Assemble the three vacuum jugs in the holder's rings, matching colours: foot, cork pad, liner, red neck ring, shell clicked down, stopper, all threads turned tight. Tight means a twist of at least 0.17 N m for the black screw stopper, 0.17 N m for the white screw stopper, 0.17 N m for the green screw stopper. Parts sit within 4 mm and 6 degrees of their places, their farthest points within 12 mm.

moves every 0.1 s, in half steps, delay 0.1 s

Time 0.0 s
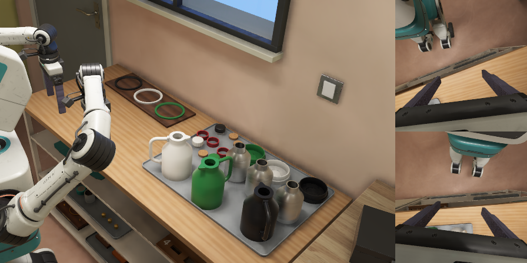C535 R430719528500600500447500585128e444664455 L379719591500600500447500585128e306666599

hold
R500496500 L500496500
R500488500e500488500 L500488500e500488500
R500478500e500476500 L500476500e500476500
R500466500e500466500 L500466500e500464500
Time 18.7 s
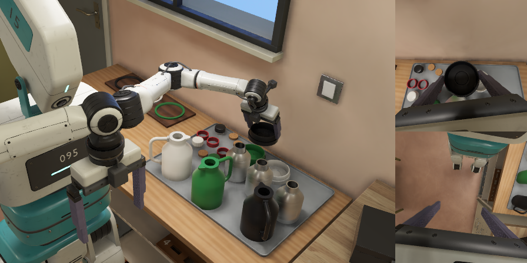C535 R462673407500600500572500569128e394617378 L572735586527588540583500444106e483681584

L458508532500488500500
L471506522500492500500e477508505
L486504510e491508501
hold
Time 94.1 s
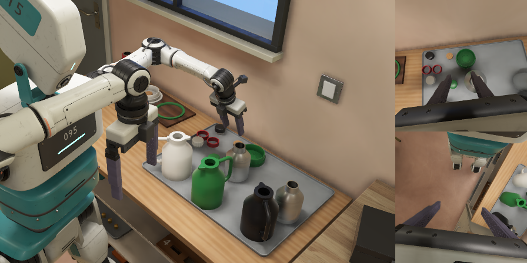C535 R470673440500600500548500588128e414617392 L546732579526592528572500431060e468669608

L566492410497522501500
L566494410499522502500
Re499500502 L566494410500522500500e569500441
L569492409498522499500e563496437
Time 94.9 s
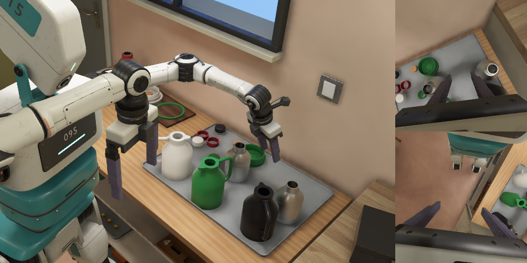C535 R470673440500600500548500588128e414617392 L575730539530594516546500411060e498671581

L566492410500522500500
L558496421500518500500
L546502438498514499500
L531512460499510497500
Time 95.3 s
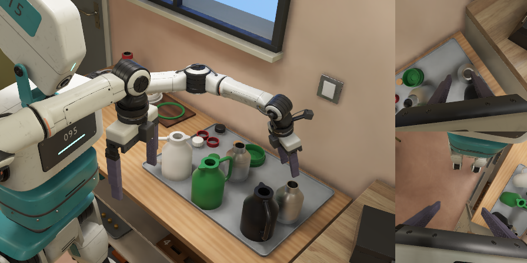C535 R470673440500600500548500588128e414617392 L587729520531594511533501405060e507670561

L515522482501506498500
L506522496
hold
hold
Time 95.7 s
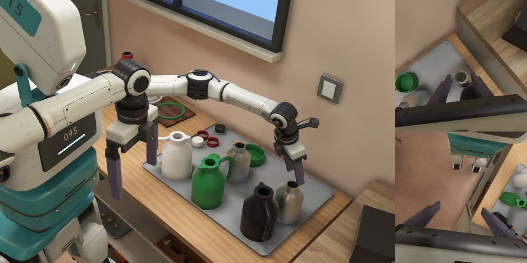C535 R470673440500600500548500588128e414617392 L590732516532594510529500404060e509671554

hold
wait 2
L499500502
hold
hold
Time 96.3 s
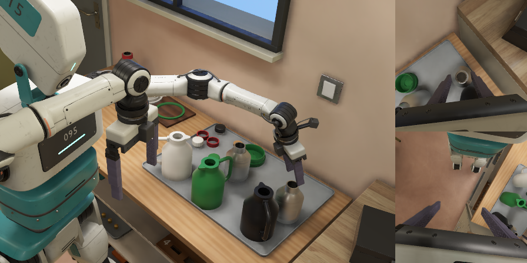C535 R470673440500600500548500588128e414617392 L590732516532594510529500404060e508672554

hold
L498514499
L498528499
L500542500
L499546502
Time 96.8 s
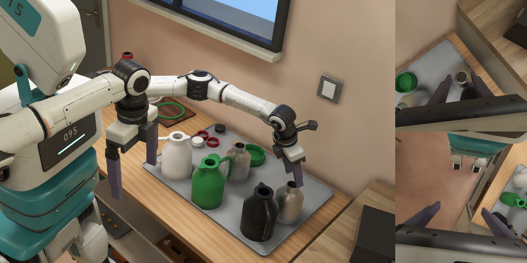C535 R470673440500600500548500588128e414617392 L590735516532594510529500404060e508673555

L500540500
L500528500
L500514500
L500504500
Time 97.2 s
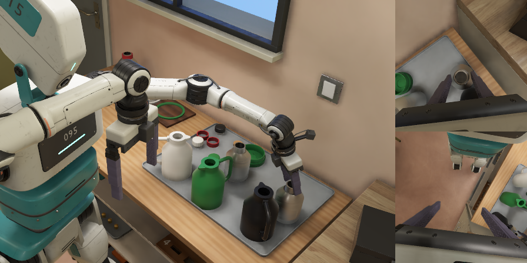C535 R470673440500600500548500588128e414617392 L590744517532594510529500404060e508676554

hold
L500500500500500500477
hold
hold
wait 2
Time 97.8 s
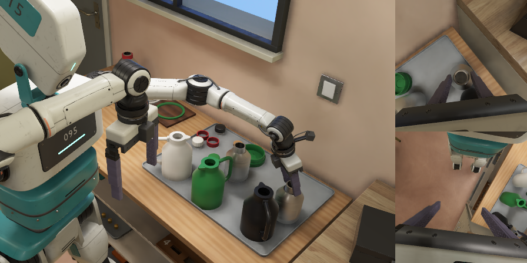C535 R470673440500600500548500588128e414617392 L590744517532594510529500404048e508677554

hold
hold
L500500500500500500493
L500500500500500500504
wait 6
L500486500500500500490
L499468502
L493446508
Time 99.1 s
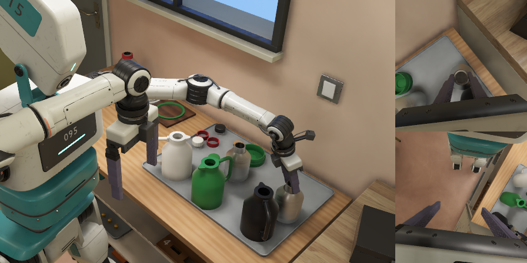C535 R470673440500600500548500588128e414617392 L590744517532594510529501404042e508676555

L485434518498496499500
L469430542498492499500
L454430561500490500500
L449430571500490500500
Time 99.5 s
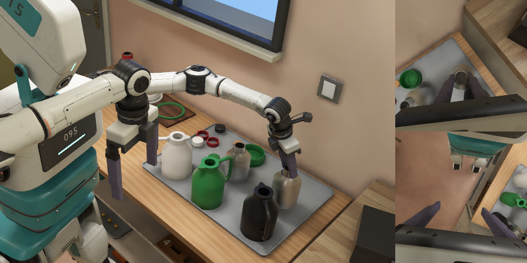C535 R470673440500600500548500588128e414617392 L585729523532594511533500405042e507671561

L446430573499488502500
L444430572499488502500
L444430572500488500500
L445432574500488500500
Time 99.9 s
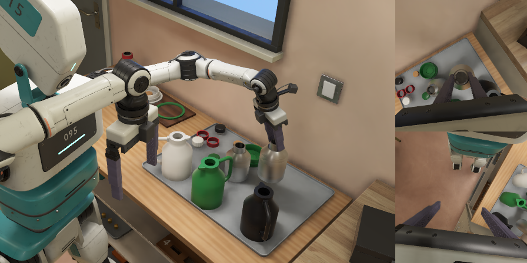C535 R470673440500600501548500588128e414617392 L574714539531594513540500408042e500667577

L443436576502488501500
L439450581502486501500
L435466586500486500500
L432480589499486502500
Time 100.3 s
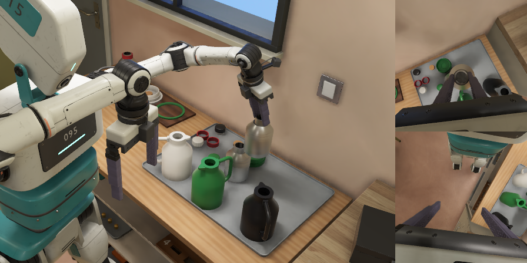C535 R470673440500600501548500588128e414617392 L562702556530594517549500413042e491665590

L431492591499484502500
L431500591500484500500
L431502591500484500500
L431504591499486502500
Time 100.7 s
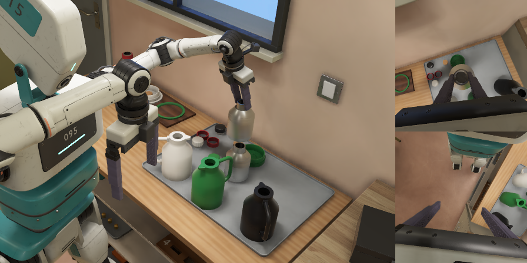C535 R470673440500600501548500588128e414617392 L547701576528594519558499419042e476668603

Re500500500 L431508591501486503500e423522535
L432510589502486501500e422526531
L433514587500484500500e420520526
L430516588499484502500e408504524
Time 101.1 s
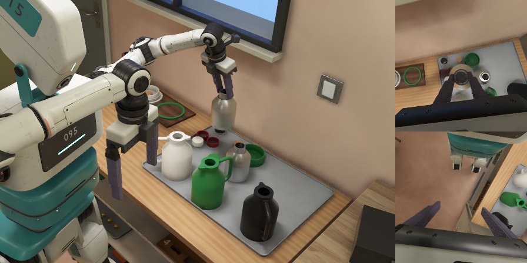C535 R470673440500600500548500588128e414617392 L535703594526594522566500425042e459672612

L432514589499486502500e403482520
Re502500501 L431514591500486500500e399468510
L431512591502486501500e404472503
L432512589502486501500
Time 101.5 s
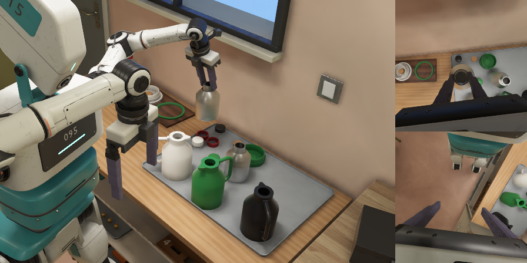C535 R470673440500600500548500588128e414617392 L518707617522594524575499433042e437670616

L432512589500484500500
L430514588500484500500
L430514588502486501500e444512492
L432514589502486501500
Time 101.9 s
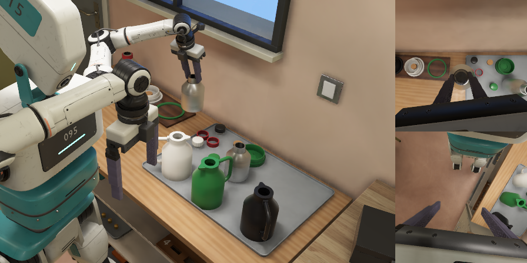C535 R470673440500600500548500588128e414617392 L504710637520594527582500442042e421668616

L433516587500486500500
L432514589500484500500e467514491
L430512588502484501500e475520492
L432512589502486501500e481514494
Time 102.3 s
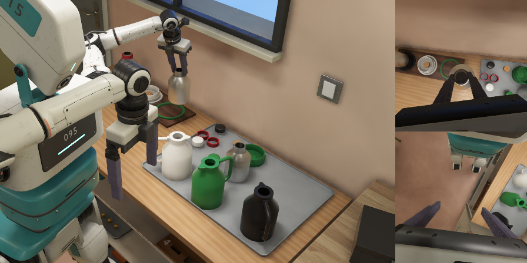C535 R470673440500600500548500588128e414617392 L489714656516594529588499452042e411671613

L433514587500486500500e487504496
L431514586500486500500e491500497
L430514588502484501500e496498499
L432514589502484501500e506496502
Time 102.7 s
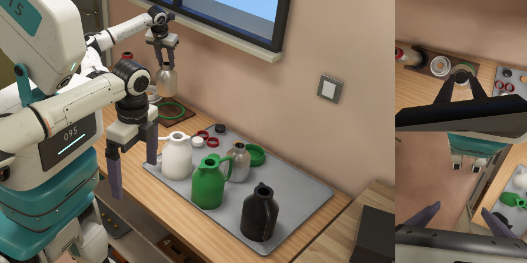C535 R470673440500600500548500588128e414617392 L475717676513594530592499461042e408673612

L435512588502486501500e515496505
L435512588502486501500e525492508
L435512586502486501500e538492513
L445514574502488501500
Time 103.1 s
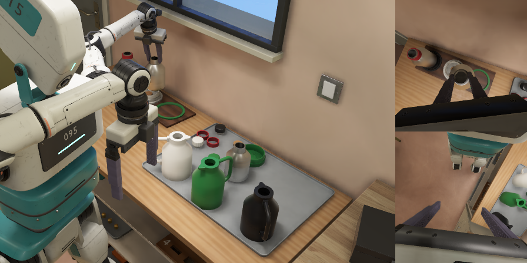C535 R470673440500600500548500588128e414617392 L460721696510595531596499472042e411672613

L460516556502490501500
L478520533
L494522513
L501514503
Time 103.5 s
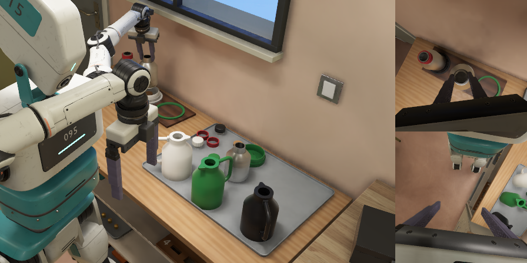C535 R470673440500600500548500588128e414617392 L453725706508594532597500477042e420671615

hold
hold
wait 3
L503498499
hold
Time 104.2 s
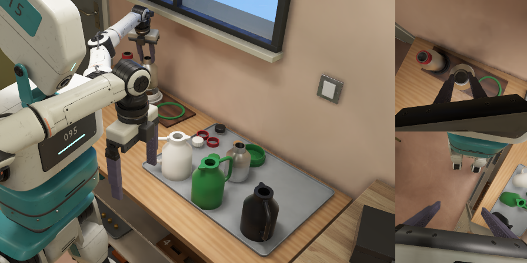C535 R470673440500600500548500588128e414617392 L453727706508594532597500477042e420672615

hold
L501496498
hold
L498498499
L498502499
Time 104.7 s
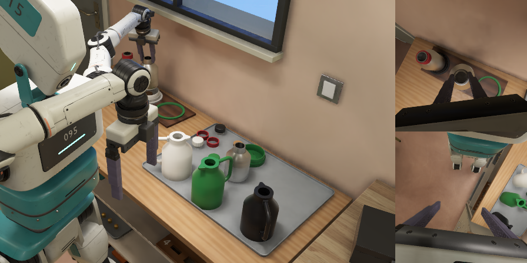C535 R470673440500600500548500588128e414617392 L453727706508594532597500477042e420672615

L498506499
L500512500
L500518500
L500522500
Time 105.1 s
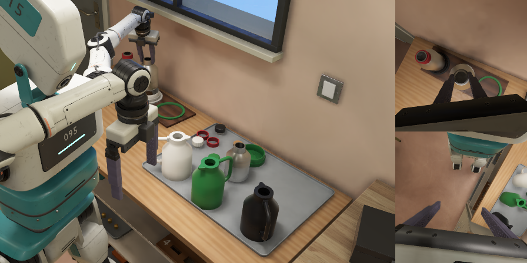C535 R470673440500600500548500588128e414617392 L453729706508594532597500477042e419673615

L498524499
L498524499
L501522498
L500518500
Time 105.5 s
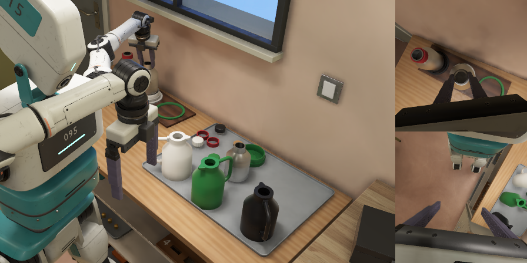C535 R470673440500600500548500588128e414617392 L453734706508594532597500477042e419676615

L500514500
hold
L499504497
hold
